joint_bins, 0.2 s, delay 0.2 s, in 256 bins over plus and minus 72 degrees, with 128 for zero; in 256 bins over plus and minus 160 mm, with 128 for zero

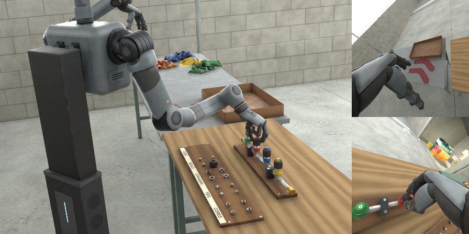R joints 7 13 3 83 -24 -84 81, 506 -457 106, 0 0 -100, 15 -99 0, 22, tips 16 26 123, 25 64 125, 6 65 124, -14 43 56. L joints 48 66 -19 123 63 -98 51, 560 231 530, 0 0 -100, -100 0 0, 96, tips 17 13 122, 29 -106 123, 6 -107 125, -18 -107 121. Torso joints 876. Base. Camera -1036 -1279 841, 73 59 -34, 61 -79 -7

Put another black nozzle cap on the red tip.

146 127 138 103 130 114 161 19 128 128 128 128 128 128 128 128 128 128 128 128 128 128 128 128 128 128 128 255 128 128 128 128 128 128 128 128 128 128 128 128 129 128 128 128
